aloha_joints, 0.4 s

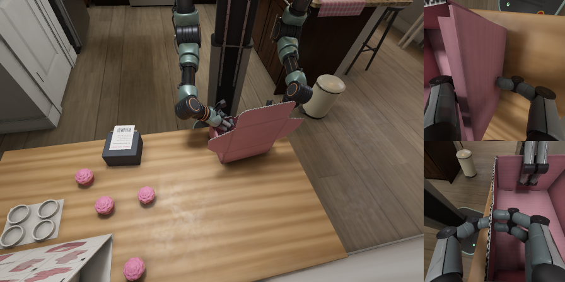R joints -1 -7 78 42 -98 -23, 327 -18 839, -30 73 -61, 93 38 1, 0, tips 0 -10 128, 12 6 129, -12 5 130. L joints -15 -5 98 20 -77 -77, 358 118 803, 13 -40 -91, -28 86 -42, 11, tips 0 12 123, 12 -16 130, -12 -16 130. Torso joints 851. Base. Camera 913 -143 1506, -59 6 -81, 1 100 6
[-0.254, -0.084, 1.704, 0.340, -1.337, -1.344, 0.08, 0.000, 0.012, 0.123, 0.012, -0.016, 0.130, -0.012, -0.016, 0.130, -0.012, -0.115, 1.356, 0.728, -1.705, -0.409, 0.00, 0.000, -0.010, 0.128, 0.012, 0.006, 0.129, -0.012, 0.005, 0.130, 0.851, 0.000, 0.000, 0.000]

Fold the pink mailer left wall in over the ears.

[-0.258, -0.063, 1.719, 0.391, -1.334, -1.348, 0.00, 0.000, -0.001, 0.117, 0.012, -0.003, 0.127, -0.012, -0.004, 0.127, -0.005, -0.114, 1.328, 0.720, -1.697, -0.423, 0.00, 0.000, 0.004, 0.118, 0.012, -0.006, 0.123, -0.012, -0.006, 0.123, 0.850, 0.000, 0.000, 0.000]
